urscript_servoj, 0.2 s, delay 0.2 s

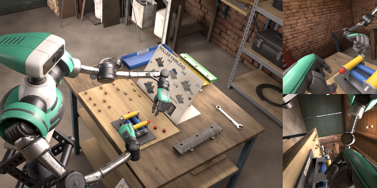R joints 50 24 -64 81 -53 59 52, 422 116 97, 19 77 -61, -73 53 44, 0, tips 21 44 80, 18 42 122, 6 44 75, -10 40 66, -23 39 59. L joints 59 28 -19 36 94 -101 -69, 548 252 123, -27 -46 -84, -36 86 -36, 16, tips 15 -25 124, 15 -69 125, 7 -43 74, -10 -41 66, -22 -39 60. Torso joints 300. Base. Camera 497 -1088 1417, -2 75 -66, 99 9 8
servoj([0.8658, 0.4123, -1.1248, 1.4082, -0.9308, 1.0221, 0.9070]) # right
rq_move(255) # right
set_thumb([0.021, 0.044, 0.080]) # right
set_index([0.018, 0.042, 0.122]) # right
set_middle([0.006, 0.044, 0.075]) # right
set_ring([-0.010, 0.040, 0.066]) # right
set_little([-0.023, 0.039, 0.059]) # right
servoj([1.0234, 0.4956, -0.3332, 0.6345, 1.6386, -1.7574, -1.2097]) # left
rq_move(212) # left
set_thumb([0.015, -0.025, 0.124]) # left
set_index([0.015, -0.069, 0.125]) # left
set_middle([0.007, -0.043, 0.074]) # left
set_ring([-0.010, -0.041, 0.066]) # left
set_little([-0.022, -0.039, 0.060]) # left
set_torso([0.300])
set_base([0.000, 0.000, 0.0000])

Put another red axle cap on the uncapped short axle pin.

servoj([0.8672, 0.4057, -1.1265, 1.4083, -0.9314, 1.0188, 0.9079]) # right
rq_move(254) # right
set_thumb([0.022, 0.044, 0.080]) # right
set_index([0.015, 0.058, 0.127]) # right
servoj([0.9685, 0.5119, -0.3228, 0.7448, 1.6293, -1.7542, -1.4668]) # left
set_little([-0.021, -0.039, 0.060]) # left
set_base([0.000, 0.000, 0.0004])
